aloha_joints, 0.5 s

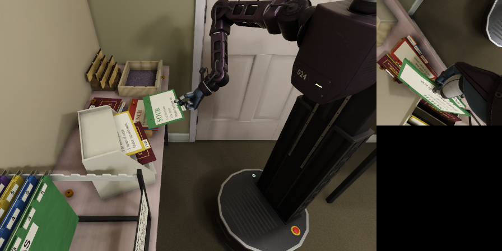R joints 50 78 -107 127 -20 -58 -67, 398 -325 892, 99 -16 -4, -4 1 -100, 0, tips 13 35 104, 20 45 105, 5 45 105, -8 35 48, -18 35 43. Torso joints 722. Base. Camera 662 337 1466, -31 -64 -70, -91 41 3
[0.873, 1.367, -1.872, 2.213, -0.345, -1.006, -1.177, 0.00, 0.013, 0.035, 0.104, 0.020, 0.045, 0.105, 0.005, 0.045, 0.105, -0.008, 0.035, 0.048, -0.018, 0.035, 0.043, 0.722, 0.000, 0.000, 0.000]

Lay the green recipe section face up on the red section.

[0.930, 1.328, -1.805, 1.896, -0.106, -0.811, -1.189, 0.00, 0.020, 0.075, 0.074, 0.015, 0.022, 0.092, 0.003, 0.025, 0.092, -0.009, 0.036, 0.047, -0.018, 0.035, 0.044, 0.722, 0.000, 0.000, 0.000]
